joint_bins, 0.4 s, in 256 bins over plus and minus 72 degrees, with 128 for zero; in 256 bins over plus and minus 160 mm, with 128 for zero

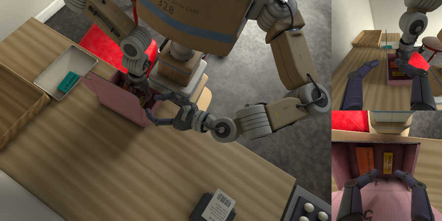R joints 103 -6 -111 88 -68 12 97, 355 -33 102, 0 0 -100, 3 100 0, 38, tips 0 -28 146, 0 27 146. L joints 78 44 -68 93 -48 34 151, 438 81 290, -2 -92 -38, -100 2 0, 35, tips 0 26 146, 0 -25 146. Torso joints 510. Base. Camera 698 216 945, -37 -13 -92, -48 88 6

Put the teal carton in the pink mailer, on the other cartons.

131 151 129 150 126 123 151 76 128 128 128 128 128 128 128 128 128 128 128 128 128 71 128 128 128 128 128 128 128 128 128 128
